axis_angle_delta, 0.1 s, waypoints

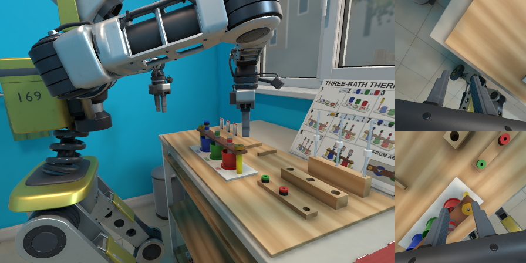R 450 -91 148, 0 0 -100, -50 -87 0, 38. L 270 410 152, 0 0 -100, 49 -87 0, 36. Base. Camera 144 -662 325, 26 93 -26, 96 -28 -5

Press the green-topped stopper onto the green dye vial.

right position: 0.9 -5.0 -2.8; rotation: -0.10 0.39 -0.91 0.9
left position: 0.1 0.0 0.0; rotation: 0.98 0.18 -0.03 0.1
base: 0.0 0.0 0.0
